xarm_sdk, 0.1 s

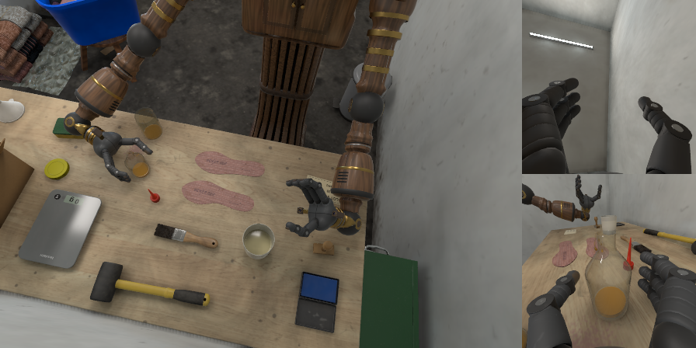R 565 -411 63, 35 93 -14, 94 -35 3, 89, tips 0 -54 145, 23 53 147, 0 53 147, -23 53 147. L 658 89 238, 14 -75 64, 98 2 -19, 88, tips 0 54 145, 23 -52 146, 0 -51 147, -23 -52 147. Camera 915 25 936, -42 -4 -91, -20 98 4
right.set_servo_cartesian([565.1, -410.5, 63.1, 168.7, -82.0, 81.0])
right.set_gripper_position(602)
right.move_thumb(0.0, -54.2, 145.0)
right.move_index(23.0, 52.9, 146.8)
right.move_middle(0.0, 52.8, 146.6)
right.move_ring(-23.0, 52.7, 146.6)
left.set_servo_cartesian([658.0, 89.5, 237.6, -16.5, 47.7, -101.0])
left.set_gripper_position(591)
left.move_thumb(0.0, 54.1, 144.7)
left.move_index(23.0, -52.0, 146.1)
left.move_middle(0.0, -51.3, 146.9)
left.move_ring(-23.0, -52.1, 147.0)

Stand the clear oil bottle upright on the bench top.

right.set_servo_cartesian([565.1, -409.8, 63.3, 168.6, -82.1, 81.2])
right.set_gripper_position(609)
right.move_thumb(0.0, -54.5, 144.9)
right.move_index(23.0, 53.5, 146.8)
right.move_middle(0.0, 53.2, 146.5)
right.move_ring(-23.0, 53.1, 146.6)
left.set_servo_cartesian([657.4, 90.1, 237.4, -16.5, 47.7, -100.9])
left.set_gripper_position(593)
left.move_thumb(0.0, 54.0, 144.7)
left.move_index(23.0, -51.9, 145.9)
left.move_middle(0.0, -51.7, 146.9)
left.move_ring(-23.0, -52.4, 146.9)
